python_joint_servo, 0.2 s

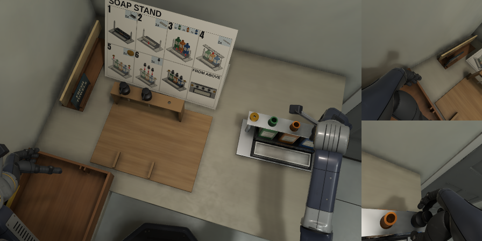R joints 63 41 -55 84 16 -76 29, 531 -452 151, -1 0 -100, 82 -57 -1, 47, tips 15 16 124, 24 78 125, 6 78 125, -10 41 65, -22 39 59. L joints 39 -8 6 134 22 -98 44, 340 303 197, 36 -56 -75, -44 -81 39, 96, tips 15 12 123, 21 -106 124, 4 -106 125, -13 -107 122, -28 -104 102. Torso joints 669. Base. Camera 173 -94 1072, 35 5 -94, 11 -99 -1
right.servo_j([1.104, 0.712, -0.955, 1.470, 0.271, -1.322, 0.514])
right.gripper.move(0.047)
right.move_thumb(0.015, 0.016, 0.124)
right.move_index(0.024, 0.078, 0.125)
right.move_middle(0.006, 0.078, 0.125)
right.move_ring(-0.010, 0.041, 0.065)
right.move_little(-0.022, 0.039, 0.059)
left.servo_j([0.676, -0.134, 0.098, 2.337, 0.383, -1.716, 0.775])
left.gripper.move(0.096)
left.move_thumb(0.015, 0.012, 0.123)
left.move_index(0.021, -0.106, 0.124)
left.move_middle(0.004, -0.106, 0.125)
left.move_ring(-0.013, -0.107, 0.122)
left.move_little(-0.028, -0.104, 0.102)
torso.move(0.669)
base.move(0.000, 0.000, 0.000)

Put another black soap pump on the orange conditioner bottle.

right.servo_j([1.207, 0.763, -0.966, 1.403, 0.661, -1.200, -0.045])
right.move_thumb(0.014, 0.016, 0.124)
right.move_index(0.024, 0.077, 0.125)
right.move_middle(0.007, 0.078, 0.125)
right.move_little(-0.021, 0.039, 0.060)
left.servo_j([0.676, -0.134, 0.097, 2.338, 0.382, -1.715, 0.775])
